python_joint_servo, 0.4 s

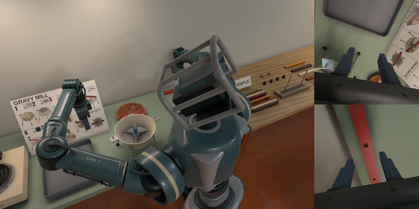R joints 100 49 -121 47 -69 77 -74, 558 -499 77, 1 0 -100, -93 37 -1, 50. L joints 110 38 -99 83 -75 94 -60, 519 204 221, 0 0 -100, 97 -25 0, 47. Torso joints 400. Base. Camera -227 455 925, 55 -52 -65, -71 -70 -4
right.servo_j([1.740, 0.854, -2.104, 0.824, -1.204, 1.347, -1.293])
right.gripper.move(0.050)
left.servo_j([1.916, 0.655, -1.735, 1.453, -1.304, 1.648, -1.043])
left.gripper.move(0.047)
torso.move(0.400)
base.move(0.000, 0.000, 0.000)

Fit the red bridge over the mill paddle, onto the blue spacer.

right.servo_j([1.619, 0.840, -2.084, 0.765, -1.188, 1.262, -1.334])
